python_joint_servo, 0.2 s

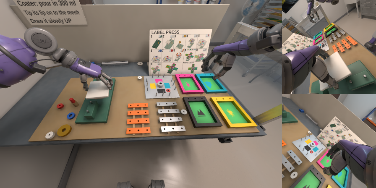R joints 68 65 -12 120 72 -91 20, 480 -302 228, -1 0 -100, 97 25 -1, 39, tips 15 20 124, 24 74 125, 6 73 125, -10 40 66. L joints 106 59 -73 100 110 -71 -49, 493 182 147, 1 1 -100, -9 100 1, 90, tips 15 6 124, 24 -99 125, 6 -100 125, -10 -42 56. Torso joints 388. Base. Head -3 50. Camera 177 -3 463, 65 -3 -76, -4 -100 0
right.servo_j([1.194, 1.134, -0.211, 2.091, 1.249, -1.581, 0.358])
right.gripper.move(0.039)
right.move_thumb(0.015, 0.020, 0.124)
right.move_index(0.024, 0.074, 0.125)
right.move_middle(0.006, 0.073, 0.125)
right.move_ring(-0.010, 0.040, 0.066)
left.servo_j([1.850, 1.026, -1.275, 1.738, 1.919, -1.231, -0.847])
left.gripper.move(0.090)
left.move_thumb(0.015, 0.006, 0.124)
left.move_index(0.024, -0.099, 0.125)
left.move_middle(0.006, -0.100, 0.125)
left.move_ring(-0.010, -0.042, 0.056)
torso.move(0.388)
base.move(0.000, 0.000, 0.000)
head.move(-0.044, 0.868)

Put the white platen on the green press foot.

right.servo_j([1.194, 1.134, -0.211, 2.091, 1.248, -1.581, 0.358])
right.move_thumb(0.015, 0.019, 0.124)
right.move_index(0.024, 0.073, 0.125)
right.move_middle(0.006, 0.074, 0.125)
right.move_ring(-0.010, 0.040, 0.067)
left.servo_j([1.808, 1.168, -1.242, 1.847, 1.979, -1.264, -0.927])
left.gripper.move(0.075)
left.move_thumb(0.016, -0.028, 0.126)
left.move_index(0.023, -0.081, 0.127)
left.move_middle(0.006, -0.084, 0.125)
